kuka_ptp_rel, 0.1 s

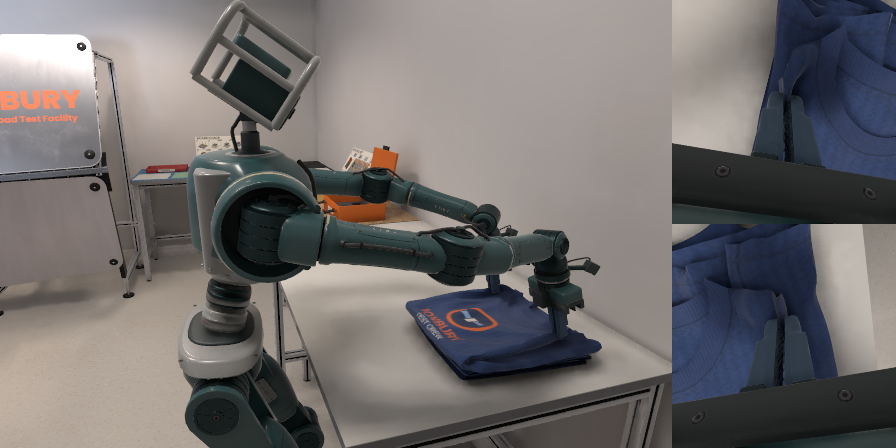R joints 79 10 -86 37 -107 72 25, 679 -156 82, 25 -4 -97, 6 -100 6, 4. L joints 86 2 -105 41 -94 69 46, 653 72 83, 24 7 -97, 8 -100 -5, 4. Torso joints 423. Base. Camera 30 -895 581, 18 94 -28, 98 -19 -1

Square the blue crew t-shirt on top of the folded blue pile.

R: PTP_REL {A1 -0.03, A2 0.25, A3 0.05, A4 0.33, A5 -0.15, A6 -0.51, A7 0.17}
R: GRIP(5.6)
L: PTP_REL {A1 0.01, A2 -0.12, A3 -0.02, A4 -0.30, A5 -0.13, A6 -0.21, A7 -0.09}
L: GRIP(0.0)
